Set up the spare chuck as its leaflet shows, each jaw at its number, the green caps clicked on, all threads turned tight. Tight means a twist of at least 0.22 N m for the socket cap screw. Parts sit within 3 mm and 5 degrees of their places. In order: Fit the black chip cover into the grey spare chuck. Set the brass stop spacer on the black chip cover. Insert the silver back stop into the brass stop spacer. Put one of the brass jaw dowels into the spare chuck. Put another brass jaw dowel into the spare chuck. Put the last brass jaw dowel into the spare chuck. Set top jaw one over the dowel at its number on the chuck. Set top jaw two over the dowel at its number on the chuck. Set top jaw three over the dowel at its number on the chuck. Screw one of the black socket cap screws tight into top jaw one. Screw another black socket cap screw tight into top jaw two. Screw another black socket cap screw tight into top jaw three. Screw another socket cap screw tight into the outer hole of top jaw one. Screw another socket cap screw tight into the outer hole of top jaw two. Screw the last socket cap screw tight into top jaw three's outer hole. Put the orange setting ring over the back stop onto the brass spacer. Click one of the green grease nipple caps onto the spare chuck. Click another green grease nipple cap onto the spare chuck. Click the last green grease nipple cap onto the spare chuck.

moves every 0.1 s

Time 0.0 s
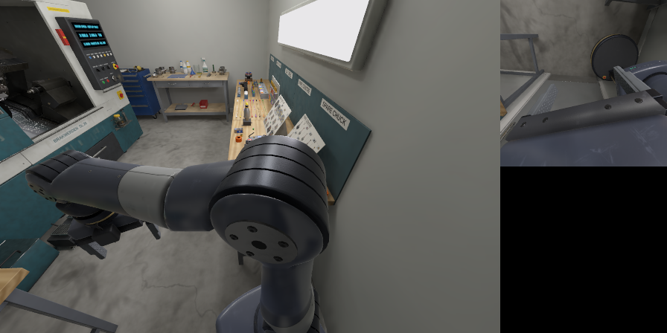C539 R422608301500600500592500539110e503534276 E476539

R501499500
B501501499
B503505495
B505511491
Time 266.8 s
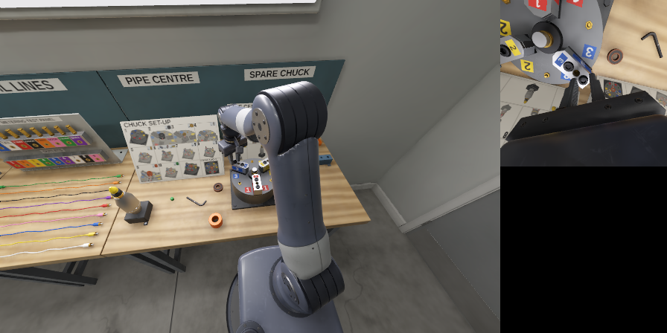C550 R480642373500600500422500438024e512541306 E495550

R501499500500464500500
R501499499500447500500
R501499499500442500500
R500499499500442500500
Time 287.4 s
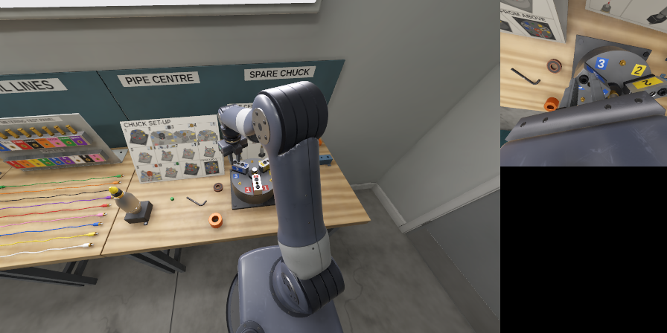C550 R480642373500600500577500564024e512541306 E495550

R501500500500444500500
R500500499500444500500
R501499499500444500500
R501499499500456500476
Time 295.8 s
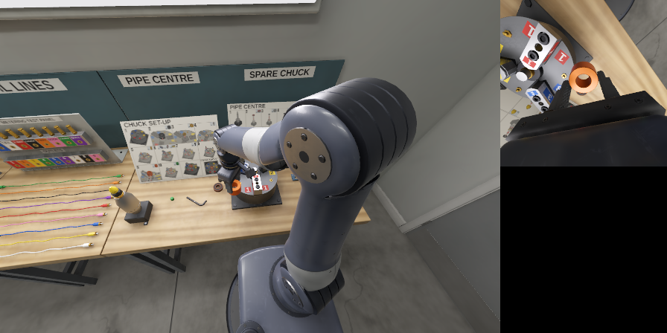C550 R483637341499600500460499408053e520530282 E495550

R537476543
R538485545
R536493544
R527501534
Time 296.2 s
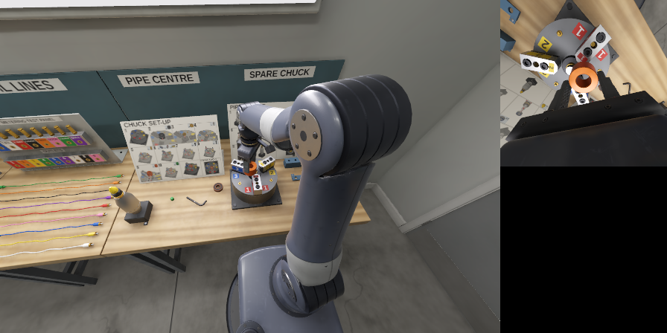C550 R498632360500600500460500408053e523532289 E495550

R519506523
R510505511
hold
R500499500
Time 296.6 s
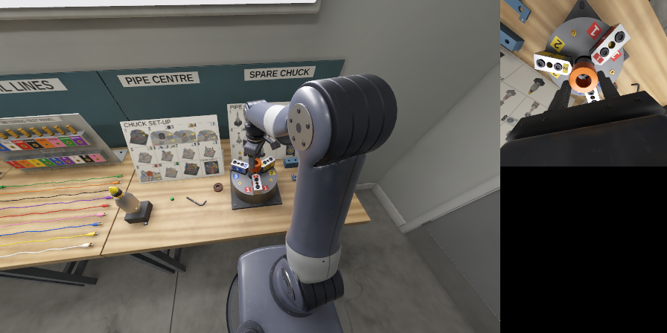C550 R502634364500600500460500408053e523533294 E495550

hold
hold
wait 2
R500500498
hold
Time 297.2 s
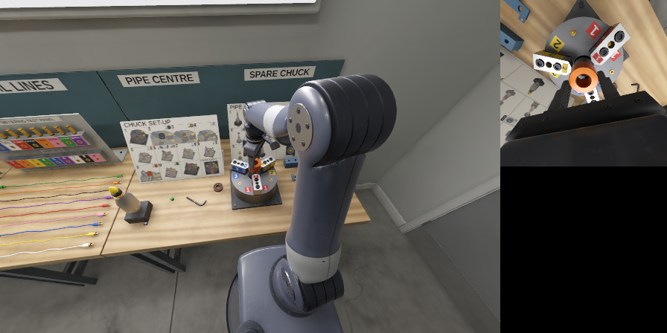C550 R501634364500600500460500408053e523533294 E495550

R501499499
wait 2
R501501500
R501502499
R501503499
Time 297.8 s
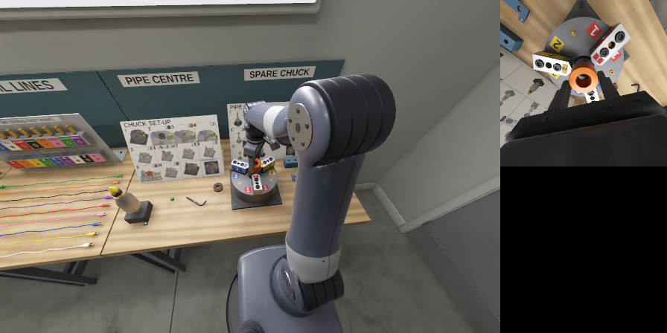C550 R502635364500600500460500408053e523533294 E495550

R501502499
R501503500
R501504500
R501503499
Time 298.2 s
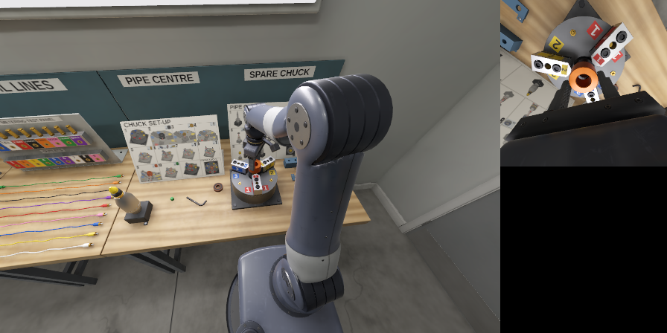C550 R502636364500600500460500408053e523534295 E495550

hold
hold
hold
R501504499
R501509499
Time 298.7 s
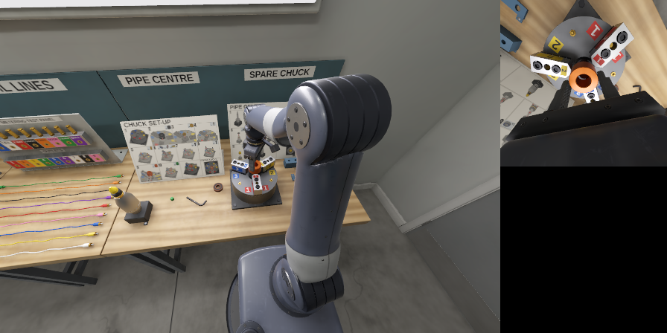C550 R502638364500600500460500408053e523534295 E495550

R501511500
R501510500
R501507500
R501504499
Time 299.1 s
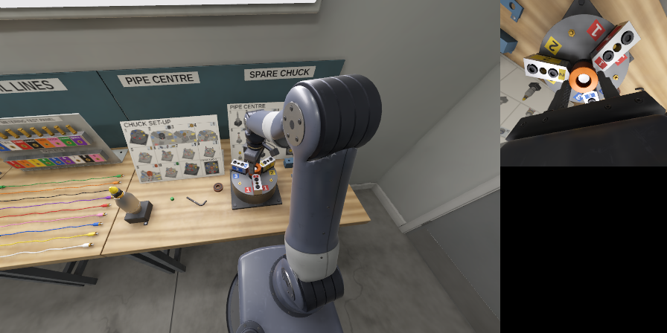C550 R502642364500600500460500408053e522535297 E495550

hold
hold
hold
R501500500500500500510
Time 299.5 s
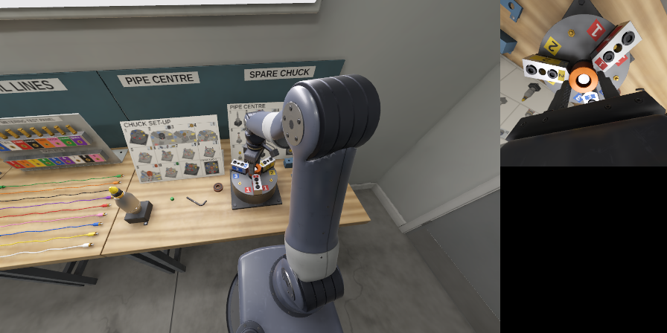C550 R502643364500600500460500408053e522535298 E495550

R501500500500500500509
hold
R500499499
R501496498
R504490498
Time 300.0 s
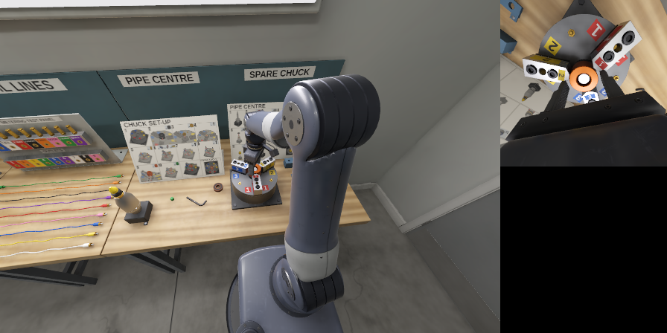C550 R502642364500600500460500408062e522535297 E495550

R513489494500500500470
R527492488
R541499482
R550505477
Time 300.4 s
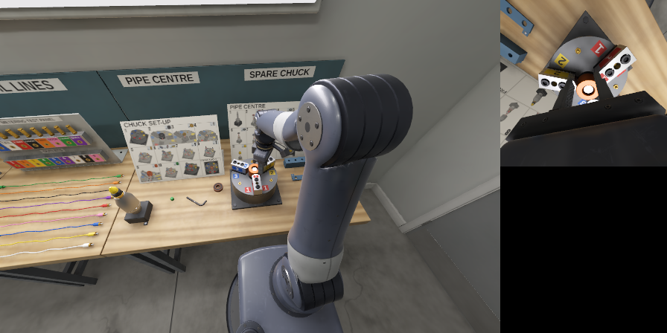C550 R513639359500600500460500408036e527532291 E495550

R554511475
R555515474
R553519475
R552522476
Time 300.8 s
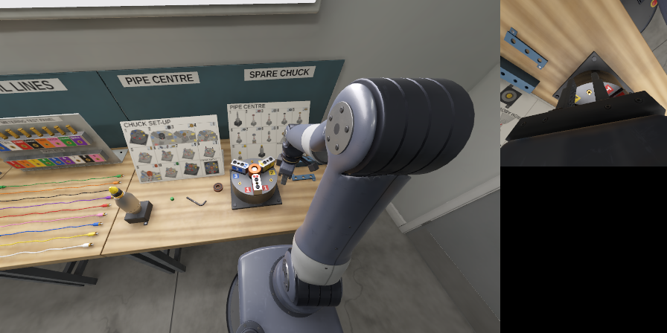C550 R536646349500600500460500408032e533530286 E495550

R551525476
R550528476
R549531477500500500500
R545532479
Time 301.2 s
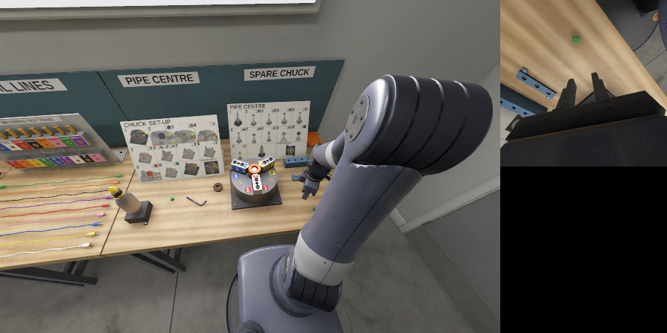C550 R557658339499600500460500408032e541532289 E495550

R537530482
R526526487
R514517494
hold
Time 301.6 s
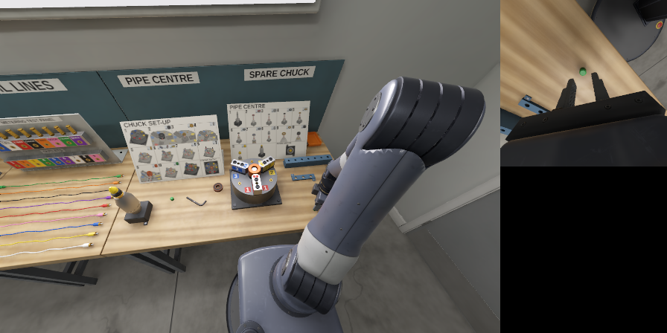C550 R569668333499600500460500408032e550536296 E495550

R501501499
hold
hold
R501509500
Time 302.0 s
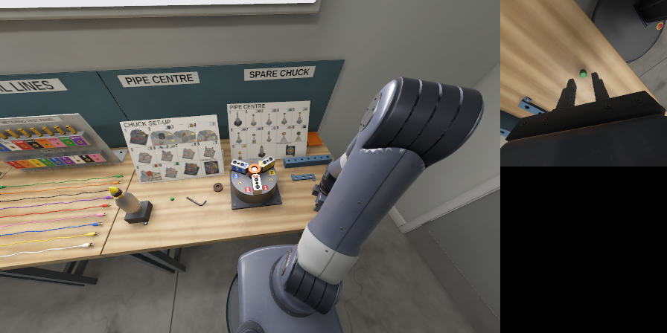C550 R569669333500600500460500408032e550536297 E495550

R502517499
R502516499
R501509500
R500505500
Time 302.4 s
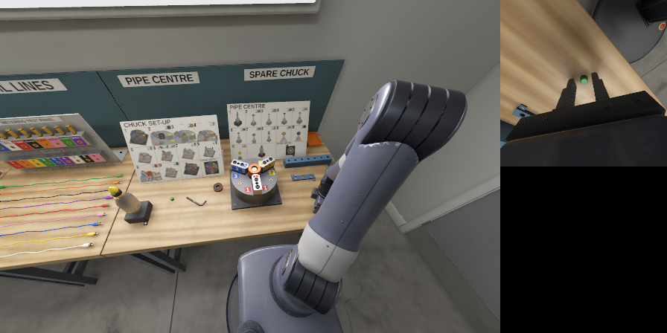C550 R570675333500600500460500408032e553539302 E495550

R500503500500500500468
hold
R500500500
hold
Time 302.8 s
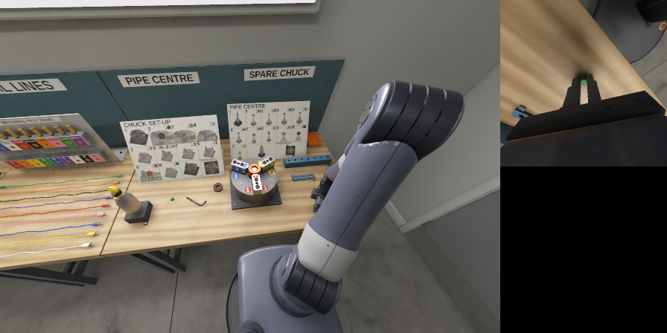C550 R570676333500600500460500408015e554539303 E495550

hold
R500500499
R499499500
R495492501
R489482504
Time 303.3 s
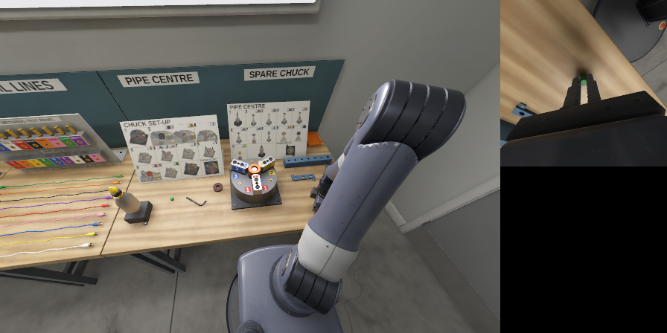C550 R568673333500600500460500408014e552539302 E495550

R475473510
R463468516
R455467520
R453469522
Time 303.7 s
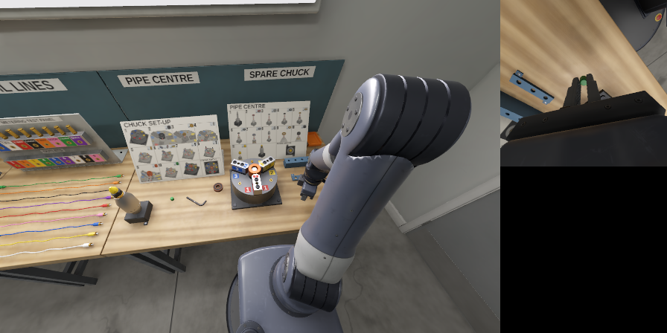C550 R552660341500600500460500408014e541533293 E495550

R451472523
R449474525
R449478525
R452483525
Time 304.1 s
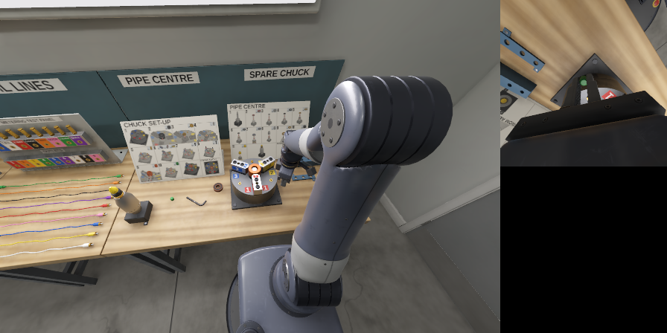C550 R530649351500600500460500408014e532531290 E495550

R461490520
R473498514
R486501507
R496500502500500500500
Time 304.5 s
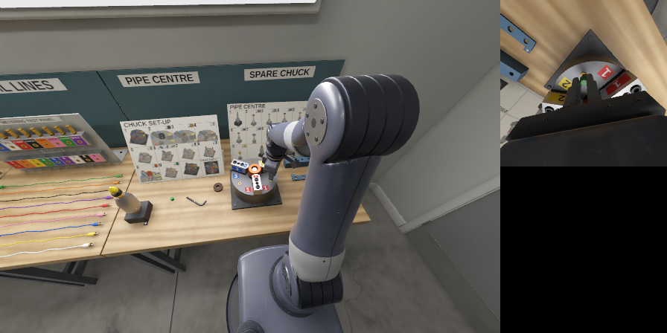C550 R520648356500600500460500408014e529533293 E495550

hold
hold
R501502499
R502504499
R502504499
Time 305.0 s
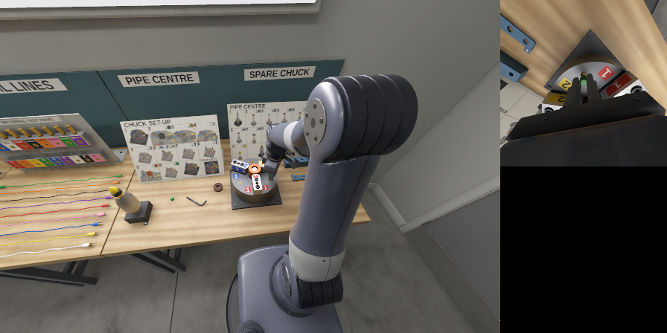C550 R520649356500600500460500408014e528533294 E495550

R501503500
R500504500
R500505500
R500504499
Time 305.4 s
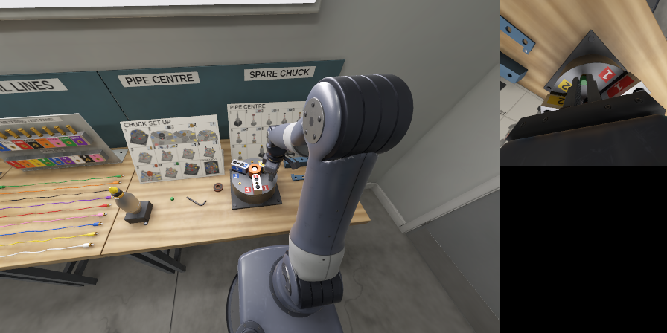C550 R520650356500600500460500408014e528533295 E495550

hold
R501504500
hold
R501499500500500500514
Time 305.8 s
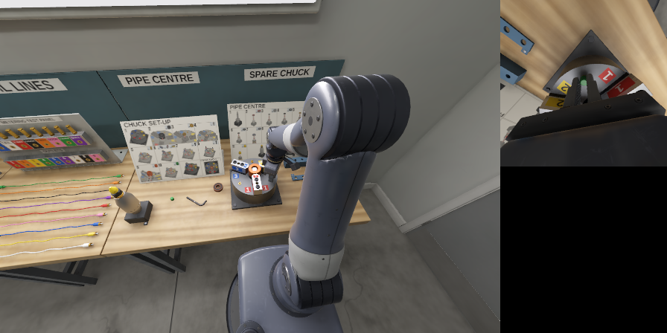C550 R520651356500600500460500408014e528534296 E495550

hold
hold
R500500499
R500499499
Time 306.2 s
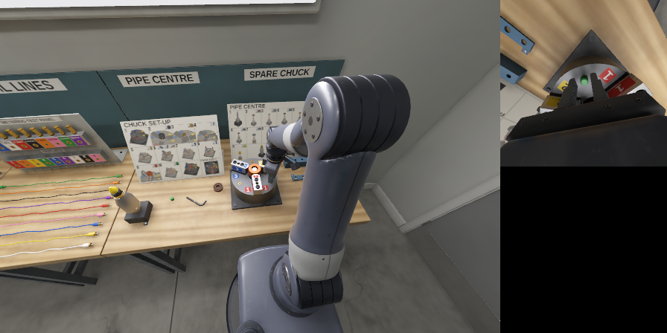C550 R520651356500600500460500408028e528534296 E495550

R500495499
R501492500
R500492500
R500493500
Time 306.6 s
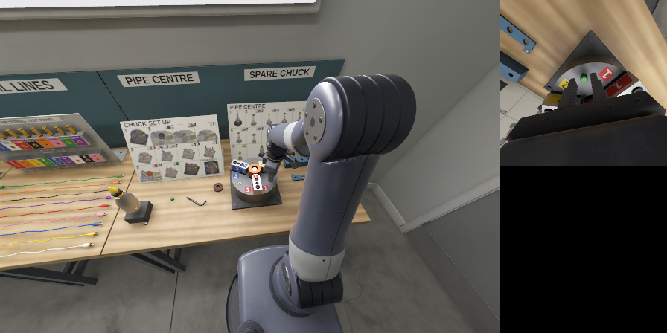C550 R520649356500600500460500408028e528533294 E495550

hold
hold
R501500500500500500472
hold
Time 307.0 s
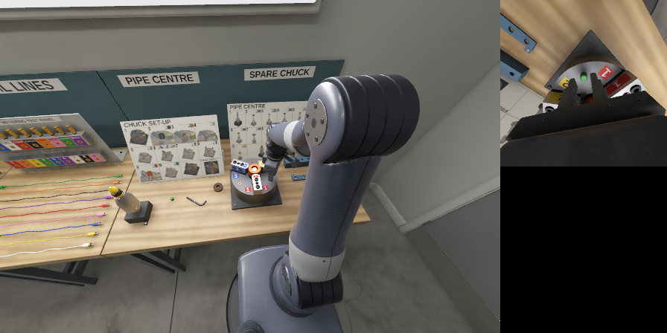C550 R520648356500600500460500408028e528533293 E495550

hold
hold
R500500499
hold
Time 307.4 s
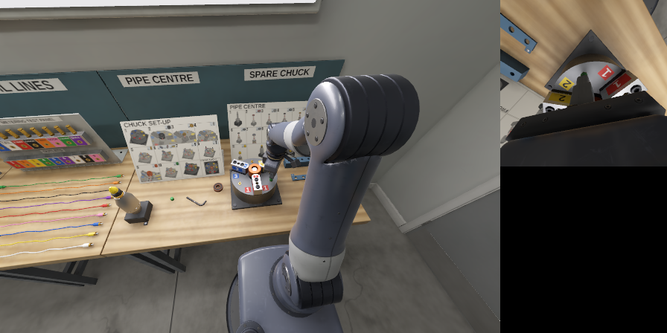C550 R520648356500600500460500408000e528533294 E495550

hold
R501503500
R501506500
R500509499
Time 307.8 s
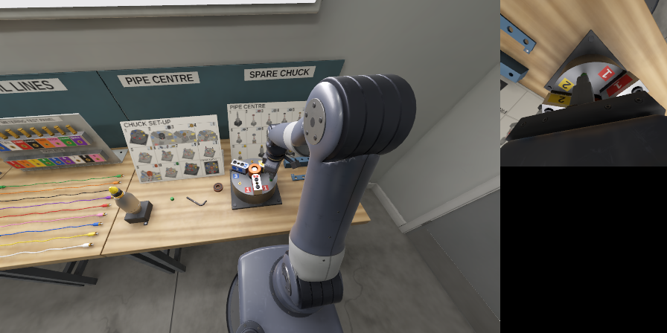C550 R520649356500600500460500408000e528533295 E495550

R500509499
R500513499
R500518499
hold
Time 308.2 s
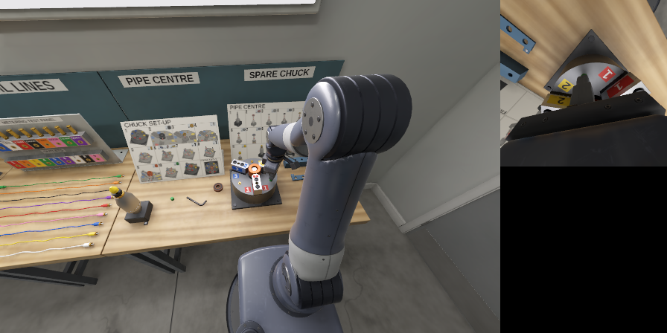C550 R520650357500600501460501408000e528533296 E495550

hold
R500506499
R499493499499500500532
R490478498
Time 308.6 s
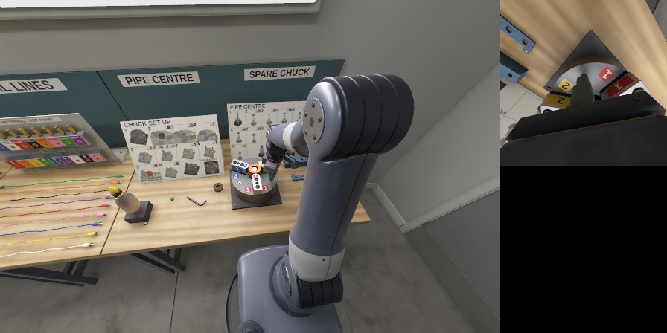C550 R520650356500600500460500408000e528533294 E495550

R478467497
R461473495501499500500
R447484494500498500500
R439494494
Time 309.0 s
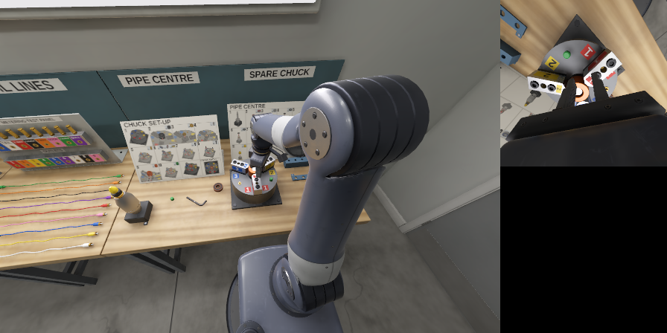C550 R504638355501600500461500408032e525531288 E495550

R437502494500499501500
R437507493500498501500
R437510493
R437512494500498501500
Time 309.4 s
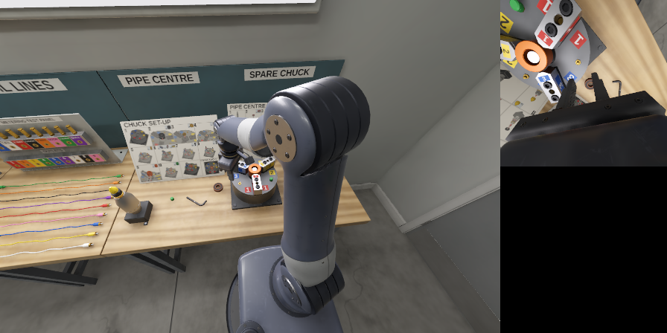C550 R477640352500600500463500407032e514534292 E495550

R438514495
R438515494500498500500
R440516495
R440518495500499501500
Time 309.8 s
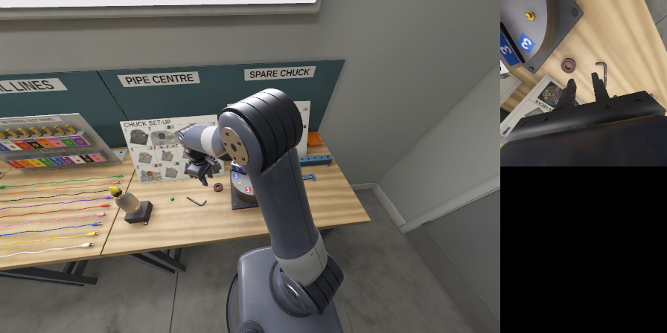C550 R450647349501600500466500406032e499542298 E495550

R440519495500498501500
R440521495
R442523495500499501500
R444526496500498501500
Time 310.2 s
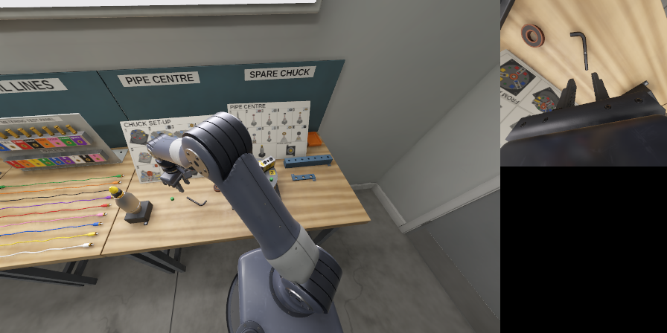C550 R423656347501600500468500405032e481554302 E495550

R449528496
R464527497500499501500
R479523499
R493513500
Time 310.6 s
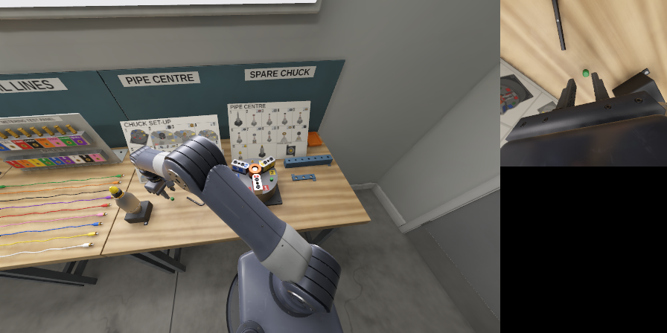C550 R407667346501600500470500405032e469568305 E495550

R499504500
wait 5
R501499500
hold
hold
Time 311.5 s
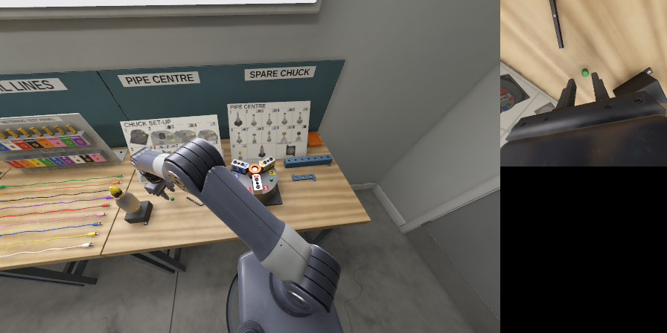C550 R406669346500600500470500405032e469569305 E495550

hold
R501508498
R501517496
R501517497
R501509499
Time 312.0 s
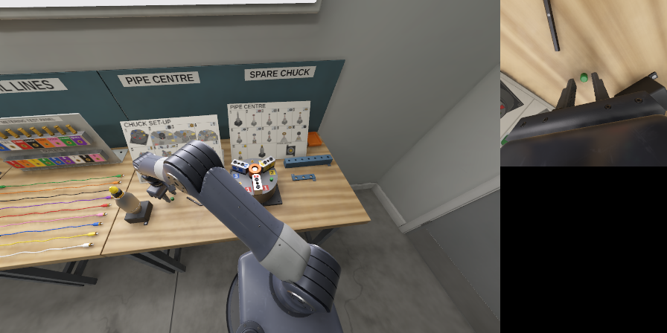C550 R406673345500600500470500405032e467571305 E495550

R501504499
R501503499500499500468
hold
hold
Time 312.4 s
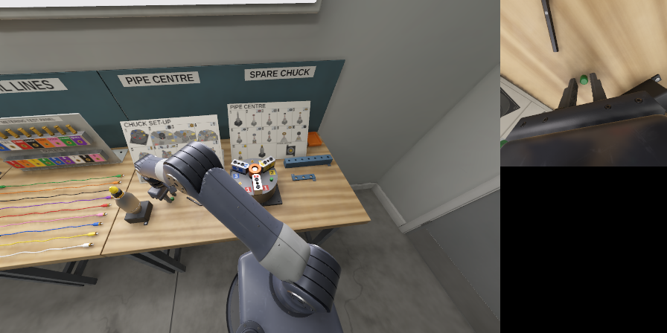C550 R406676345500600500470500404022e467572306 E495550

hold
hold
hold
R502497500
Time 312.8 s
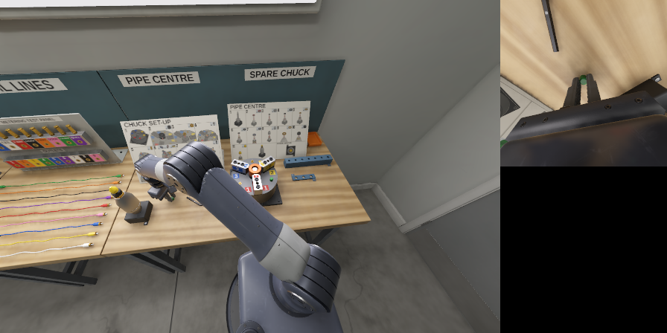C550 R406676345500600500470500404014e467572306 E495550

R505487501
R510476503
R522465508500499500500
R535460514
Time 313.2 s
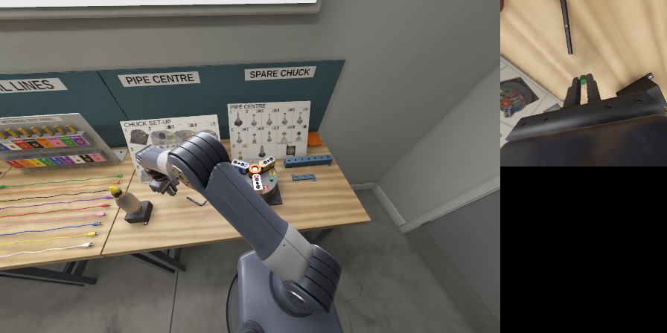C550 R413664348500600500471500404014e472565305 E495550

R543460517500499500500
R547463519500498500500
R550468520
R552471521500499499500
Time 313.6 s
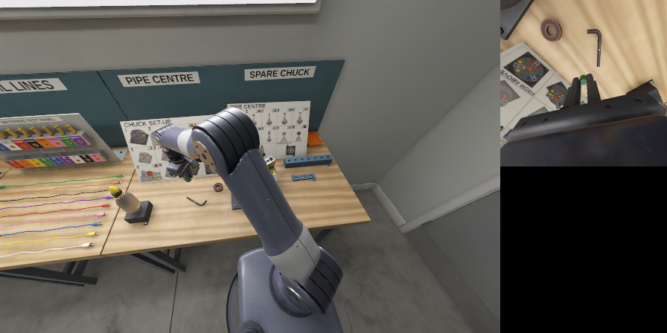C550 R433649357499600500473500404014e487552305 E495550

R552474521500498499500
R554477521500498500500
R556480522500498500500
R556484522
